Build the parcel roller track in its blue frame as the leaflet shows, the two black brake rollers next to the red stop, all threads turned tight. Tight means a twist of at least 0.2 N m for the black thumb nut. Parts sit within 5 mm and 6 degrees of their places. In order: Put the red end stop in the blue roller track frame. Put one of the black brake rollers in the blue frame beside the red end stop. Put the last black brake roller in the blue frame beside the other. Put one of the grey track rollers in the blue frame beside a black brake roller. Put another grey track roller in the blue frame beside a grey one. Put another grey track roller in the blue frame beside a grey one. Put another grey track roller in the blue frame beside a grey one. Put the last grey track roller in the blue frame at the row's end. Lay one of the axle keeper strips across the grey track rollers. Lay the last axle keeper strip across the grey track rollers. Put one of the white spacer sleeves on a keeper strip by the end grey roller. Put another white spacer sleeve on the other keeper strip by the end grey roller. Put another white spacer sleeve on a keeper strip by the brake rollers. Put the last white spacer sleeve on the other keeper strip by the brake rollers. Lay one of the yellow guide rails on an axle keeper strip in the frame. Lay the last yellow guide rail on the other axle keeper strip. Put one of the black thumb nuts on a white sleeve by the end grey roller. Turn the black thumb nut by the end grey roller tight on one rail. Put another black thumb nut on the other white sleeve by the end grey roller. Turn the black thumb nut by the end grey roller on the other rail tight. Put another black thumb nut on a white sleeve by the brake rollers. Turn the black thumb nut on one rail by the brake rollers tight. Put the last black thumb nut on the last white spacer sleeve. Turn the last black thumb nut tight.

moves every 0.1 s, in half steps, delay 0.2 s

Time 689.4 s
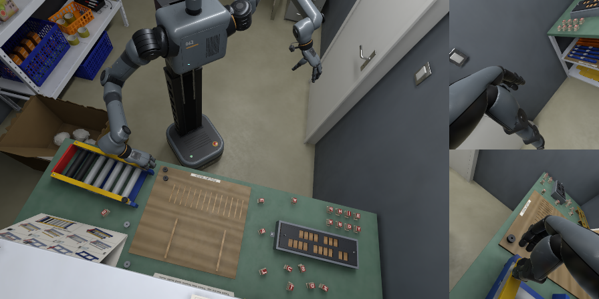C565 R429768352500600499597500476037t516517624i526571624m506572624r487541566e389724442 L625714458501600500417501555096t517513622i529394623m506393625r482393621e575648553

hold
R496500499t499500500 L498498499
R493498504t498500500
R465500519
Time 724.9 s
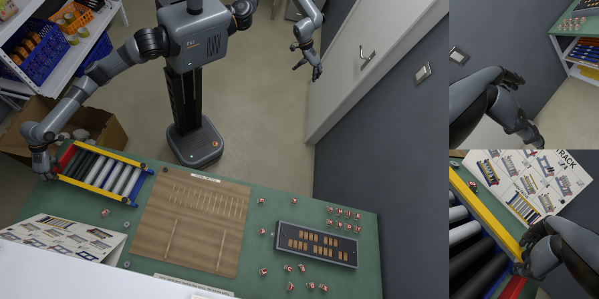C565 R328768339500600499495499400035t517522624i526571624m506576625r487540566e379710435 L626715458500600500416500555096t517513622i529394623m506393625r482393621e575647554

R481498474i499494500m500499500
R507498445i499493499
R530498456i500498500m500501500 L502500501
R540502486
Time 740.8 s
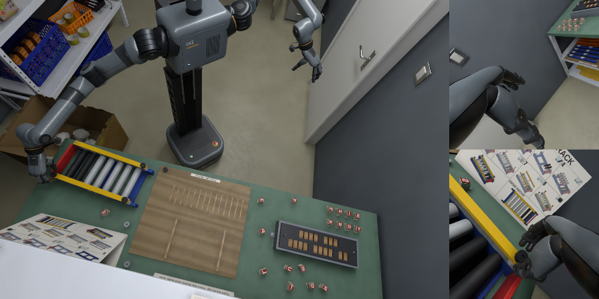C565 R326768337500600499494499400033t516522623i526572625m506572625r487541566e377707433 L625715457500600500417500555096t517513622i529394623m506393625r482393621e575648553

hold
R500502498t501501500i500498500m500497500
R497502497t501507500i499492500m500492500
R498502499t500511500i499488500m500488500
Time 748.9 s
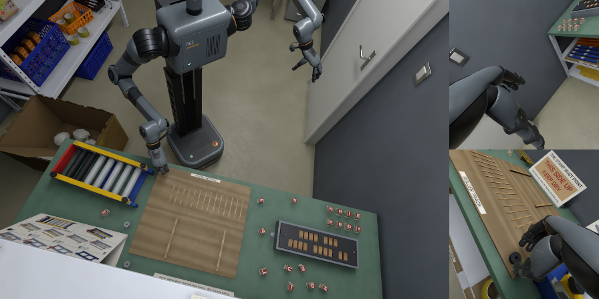C565 R448780353501600499529499404033t517522624i526572625m506572625r487540566e394728453 L626715458500600500417500555096t517513622i529394623m506393625r482393621e575648554

R501528494t500501500i500499500m500499500r500500501
R501532496
R501528498r500500501
R500522500
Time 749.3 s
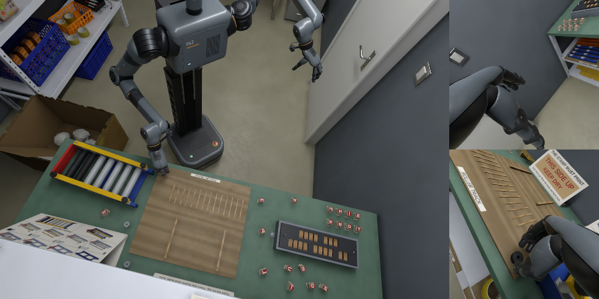C565 R448784352500600500528500404028t517525623i526570625m506569624r487540566e396729453 L626715458500600500417500555096t517513622i529394623m506393625r482393621e575648554

R500512500
R500504500
hold
hold
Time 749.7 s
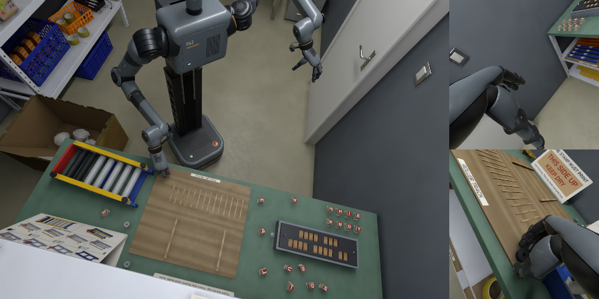C565 R448789352500600500528500404031t517523624i526570625m506570625r487540567e397730453 L626715458500600500417500555096t517513622i529394623m506393625r482393621e575648554

hold
hold
R498500500
L500500498
R498500499
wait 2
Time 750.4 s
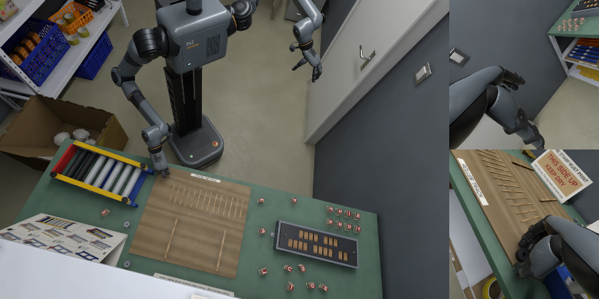C565 R448789352500600500528500404031t517523624i526570625m506570625r487540567e397730453 L626715458500600500417500555096t517513622i529394623m506393625r482393621e575648553

Rt500503500i500497500m500497500 L499500502
Rt500505500i500495500m500494500
Rt500505500
Rt500504500i500495500m500494500
Rt500501500i500495500m500494500
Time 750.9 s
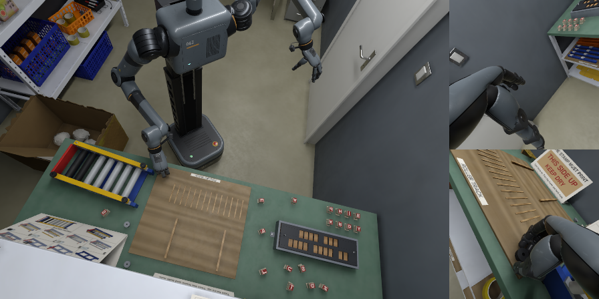C565 R448789352500600500528500404026t517525624i525568625m506568625r487540567e397730453 L626715458500600500417500555096t517513622i529394623m506393625r482393621e575648554

Ri500499500m500499500
Rt501505499i500499500m500498499r500500499
Rt501510498i500498499m500497498r500500497
R500496500
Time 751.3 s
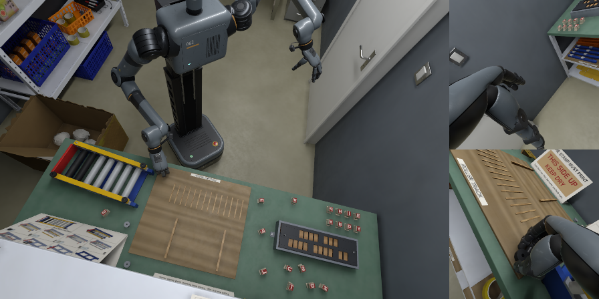C565 R448789352500600500528500404021t517526624i525564625m506563625r487540567e397730453 L626715458500600500417500555096t517513622i529394623m506393625r482393621e575648554

R500484500t501509498i500496499m500495498r500500497
R500464500i500495499r500500497
R494440501r500500497
R486418503t500508498r500500497
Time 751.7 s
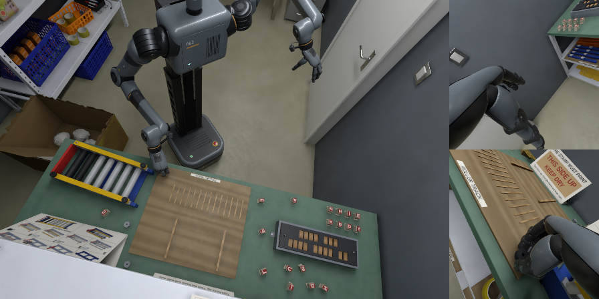C565 R448786352500600500528500404019t517529624i525565625m506564625r487540564e397730453 L625715458500600500417500555096t517513622i529394623m506393625r482393621e575648554

R467412508500496502500 L500500500
R446416513502494501500r500500497
R424434518502494500500
R411452522500492500500
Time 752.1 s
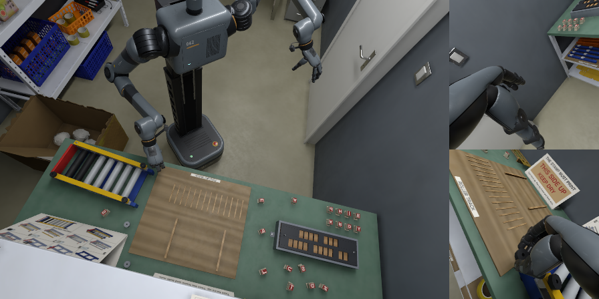C565 R443769353499600499529500404019t517528624i525564625m506563625r487540560e391725453 L626715458500600500417500555096t517513622i529394623m506393625r482393621e575648554

R401474526500492500500i500496499r500501498
R399488526500492500500 L500500500
R399496524500490500500e483446549
R396498523500490500500r500502499e506478550
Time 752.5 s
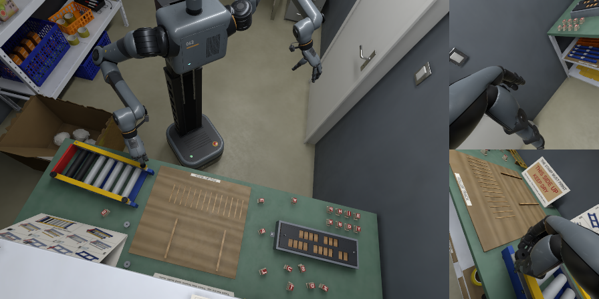C565 R424760358499600500535500406019t516528624i525564625m506563625r487541557e381711462 L625715458500600500417500555096t517513622i529394623m506393625r482393621e575648553

R395500523500492500500e525508545
R395500525500492500500e534526537
R397500525500490500500e536538522
R397500525500490502500e534544506
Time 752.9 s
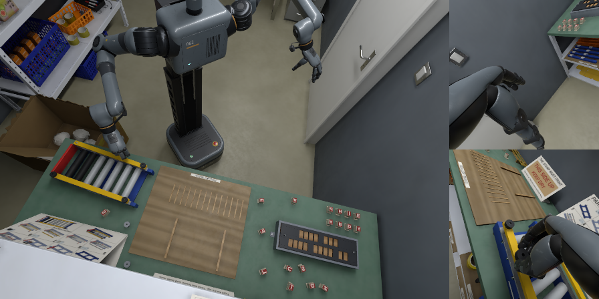C565 R401760364500600499541500409019t516528624i525564625m506563625r486543556e382705473 L626715458500600500417500555096t517513622i529394623m506393625r482393621e575648553

R397500525502490501500e522532497
R397500525502490501500e509522487 L500500500
R395500527500490502500e500512482
R395502527500490500500e489498480
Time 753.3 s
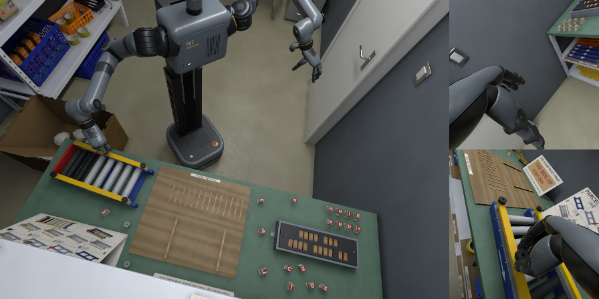C565 R379760370500600499548500412019t516528624i525564625m506563625r486543556e388712476 L626715458500600500417500555096t517513622i529394623m506393625r482393621e575648553

R395500527502490500500e475486475
R397498525502490501500
R401498524500492502500
R411500522500492500500
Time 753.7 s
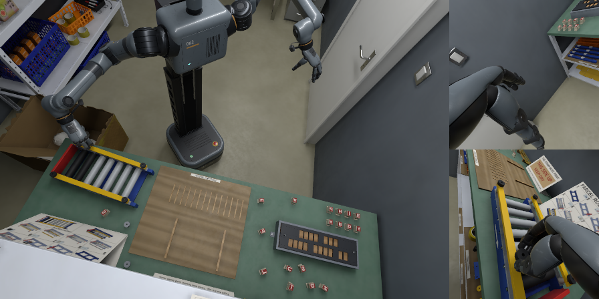C565 R357760376500600499555499416019t516528624i525564625m506563625r486543556e386713472 L626715458500600500417500555096t517513622i529394623m506393625r482393621e575648553

R438510515
R469518508500498502500
R488516503
hold
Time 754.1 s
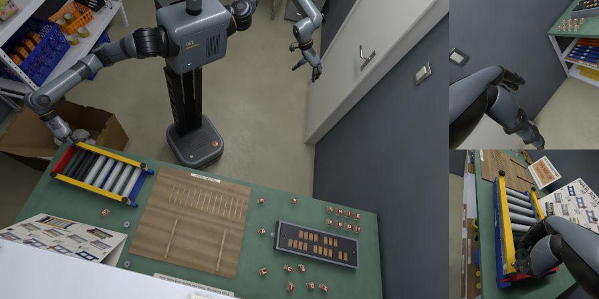C565 R341761380501600499559499419019t516528624i525564625m506563625r486543556e381709465 L625715458500600500417500555096t517513622i529394623m506393625r482393621e575648553

hold
R500500500
hold
hold
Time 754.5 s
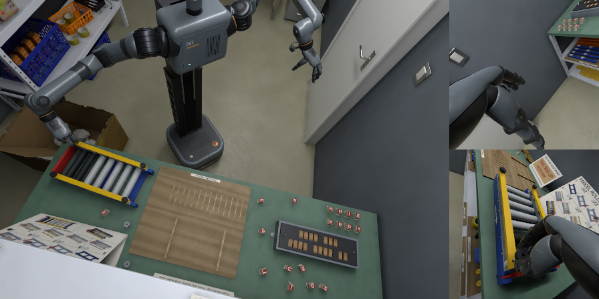C565 R340763380500600499559500419019t516528624i525564625m506563625r486543556e381710464 L626715458500600500417500555096t517513622i529394623m506393625r482393621e575648553

R500506498502498500500
R500512498501498498500
R498514499501498496500
R498516499
R498518500502500500500
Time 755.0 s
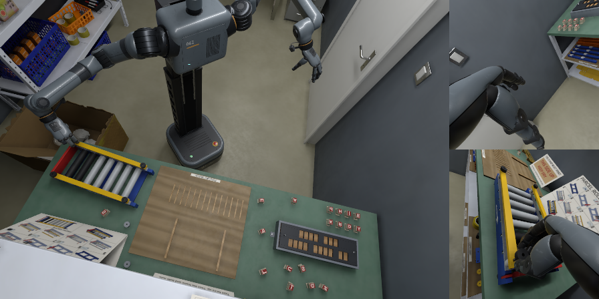C565 R340764380501600500560499420019t516528624i525564625m506563625r486543556e381710463 L626715458500600500417500555096t517513622i529394623m506393625r482393621e575648553

R498516500
R500508500t502509498
hold
hold
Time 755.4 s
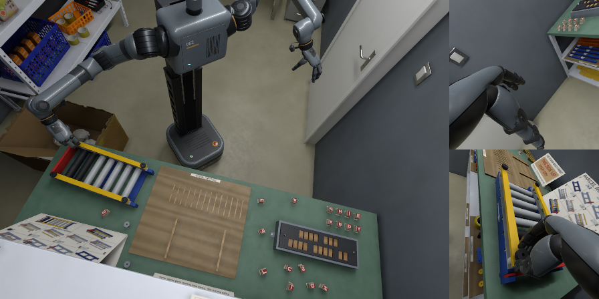C565 R340768379502600501560500420019t516529624i525564625m506563625r486543556e381711461 L626715458500600500417500555096t517513622i529394623m506393625r482393621e575648553

Rt501506499i500497499m500497499
Rt500502500i500499500m500499500
Rt500499500i500501500m500501500
Rt500499500i500501500m500501500
Rt500498500i500502500m500502500
Rt500498500i500502500m500502500
Rt500495500i501506500m500507500r500499502
Rr500499505
Rr500499505
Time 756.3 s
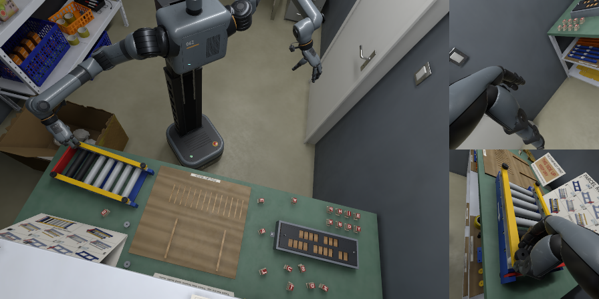C565 R340768379502600501560500420024t517526624i525567625m506566625r486543556e381711461 L626715458500600500417500555096t517513622i529394623m506393625r482393621e575648553

Rr500499505
Rr500499505
Rr500499505
R502502501
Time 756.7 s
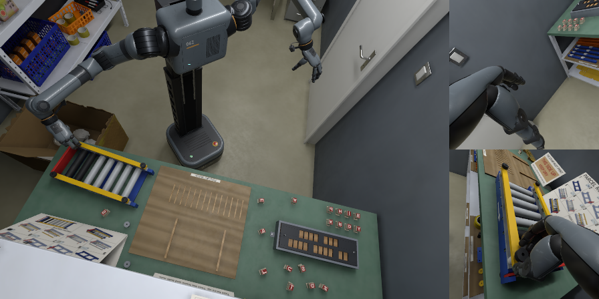C565 R340768380502600501560500420033t517522624i526572625m506572625r487541562e381711461 L626715458500600500417500555096t517513622i529394623m506393625r482393621e575648553

R513502511498500500500
R522502523497500503500
R517502535
R503500538
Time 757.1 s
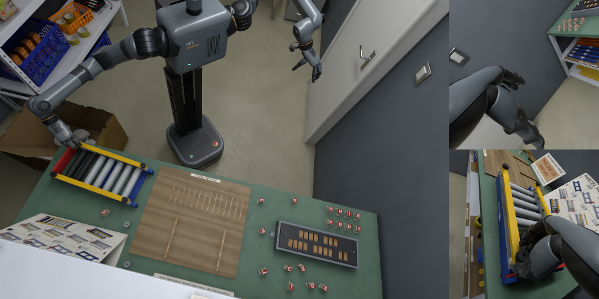C565 R341768380502600501560500420034t517522624i526572625m506572625r487540566e381711463 L625715458500600500417500555096t517513622i529394623m506393625r482393621e575648553

R488500511m500499499
R477500481
R468502469m500495499 L497498497
R460502471m500493498
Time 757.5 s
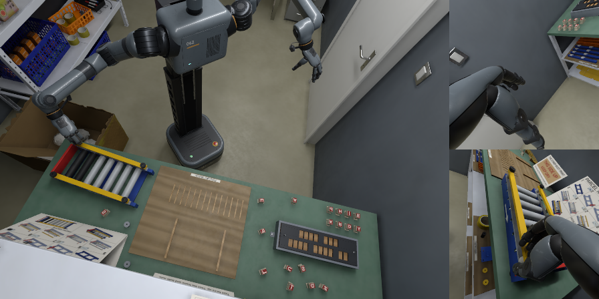C565 R342768386500600499560499420035t517522624i526572625m506575626r487540566e384712468 L626715458500600500417500555096t517513622i529394623m506393625r482393621e575648553

R456502480m500493498
R461498483500502502500i500497499
R499498471i499493499m500501500
R540500460i499492499m500502501 L500500500
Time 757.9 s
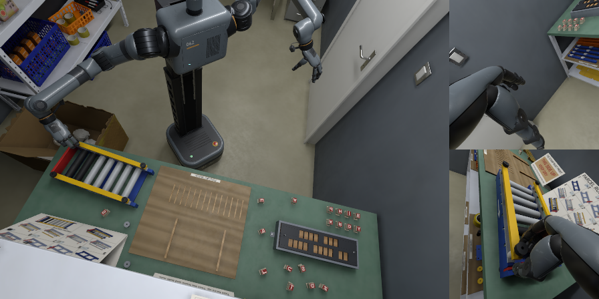C565 R336768380501600499560499420035t517522624i526577625m506570624r487540566e380710459 L626715457500600500416500555096t517513622i529394623m506393625r482393621e575648554

R547500480i500497500
R538500511i500501500
R536500522 L501500504
R539498524t504505499
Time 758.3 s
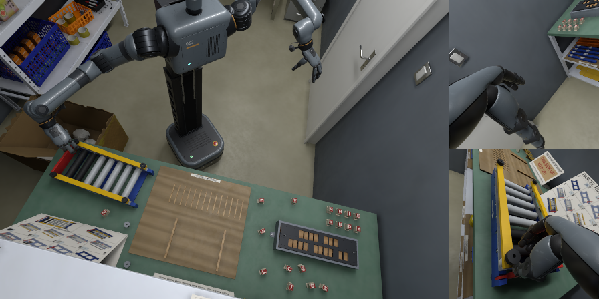C565 R339768375500600500559500420034t515520624i526570625m506571625r487541566e380711458 L625715457500600500417500555096t517513622i529394623m506393625r482393621e575648553

R517498543t505508499
R488500561500500498500t504508499
R471500532t501502500
R469502489t499499500
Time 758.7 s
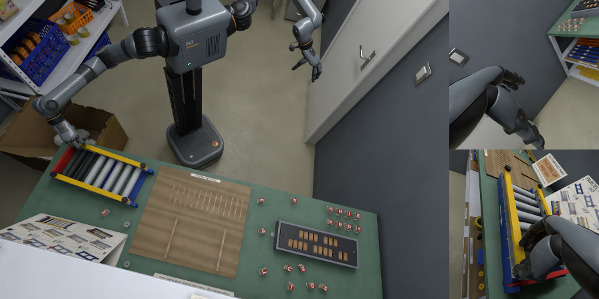C565 R345768381500600500560500420034t517521623i526572625m506571625r487541566e384713467 L625715458500600500417500555096t517513622i529394623m506393625r482393621e575648553

R466502469
R460502473m500495498 L497498495
R456502482m500494498
R461500485
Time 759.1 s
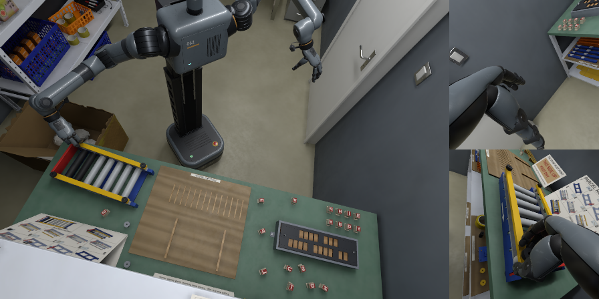C565 R340768382501600499560499420034t517523623i526572625m506576626r487541566e382711463 L626715458500600500416500555096t517513622i529394623m506393625r482393621e575648554

R497500472i499494499m500500501
R538500460i499492500m500501501e504504499
R547498480i500497500
R538498511
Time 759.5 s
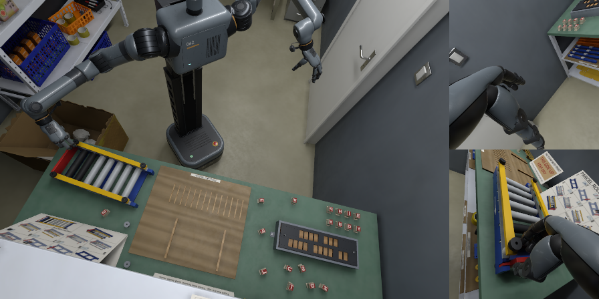C565 R334768378501600500560499420033t517522623i526573625m506570624r487541566e379710456 L626715458500600500417500555096t517513622i529394623m506393625r482393621e575648553

R537500524i500501500
R539500524t504504500 L501500504
R516500541t505507500i500501500 L503502503
R487498559t504507500
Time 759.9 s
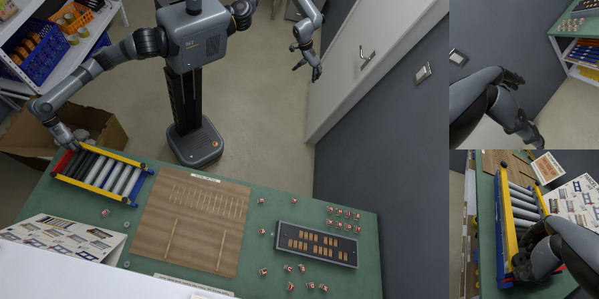C565 R342768377500600500560500420037t513517623i526570625m506571625r487541566e382711462 L625714457500600500417500555096t517513622i529394623m506393625r482393621e575648553

R471500534t501502500
R471502491t499499500
R466502471
R460502473m500495499
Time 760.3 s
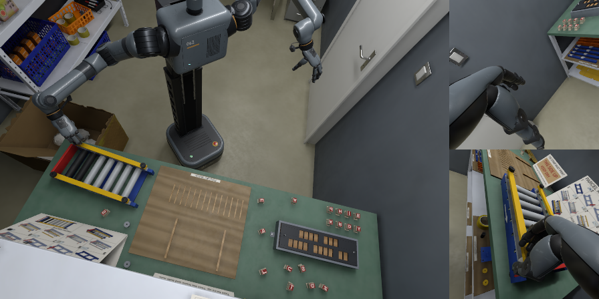C565 R342768386500600499560499420032t518524623i526571625m506574625r487541566e384711468 L626715458500600500417500555096t517513622i529394623m506393625r482393621e575648553

R454502480m500494498 L495498495
R459500483 L498498499
R497500472i499494499m500499500
R540500460i499493499m500501501
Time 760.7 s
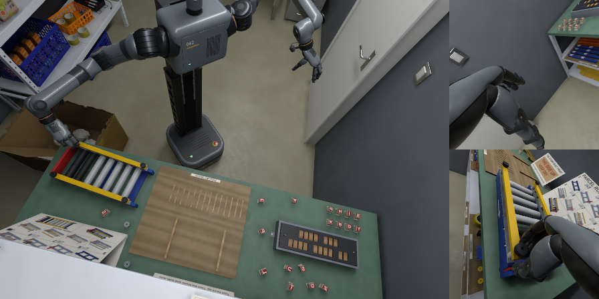C565 R336768380501600500560499420036t517522623i526577625m506571625r487541566e380710459 L626715458500600500416500555096t517513622i529394623m506393625r482393621e575648553

R549498480
R538498511i500499500m500501500
R538500522i500501500 L503500503
R539500524t504505500
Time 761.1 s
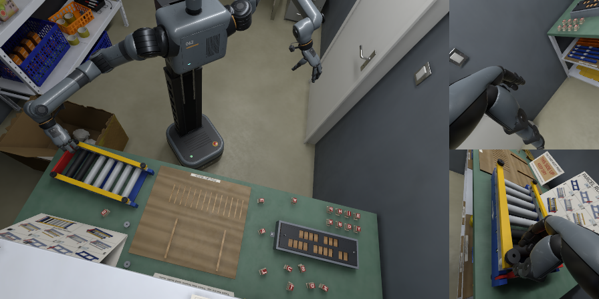C565 R339768375500600500560500420033t515521624i526571624m506571625r487541566e380711458 L625715457500600500417500555096t517513622i529394623m506393625r482393621e575647553

R515500544t505508500
R486498561t503508499
R473500531t500502500
R471502489t499499500
